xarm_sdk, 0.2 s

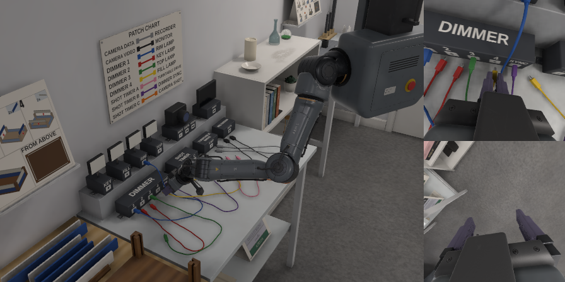R 448 -490 176, 0 0 -100, 0 -100 0, 94. L 353 681 36, 56 32 -77, 50 -87 1, 11. Base. Camera -1008 1194 1126, 76 -40 -51, -47 -88 0
right.set_servo_cartesian([448.1, -489.9, 175.9, 180.0, 0.0, 0.0])
right.set_gripper_position(850)
left.set_servo_cartesian([352.6, 681.1, 35.5, 179.5, -40.0, 30.4])
left.set_gripper_position(99)
base.move(0.0, 0.0, 0.0)

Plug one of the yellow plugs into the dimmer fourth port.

right.set_servo_cartesian([448.4, -489.5, 175.9, 180.0, 0.0, 0.0])
left.set_servo_cartesian([360.9, 690.2, 36.5, 180.0, -39.7, 30.1])
left.set_gripper_position(0)
base.move(0.1, 0.1, 0.0)
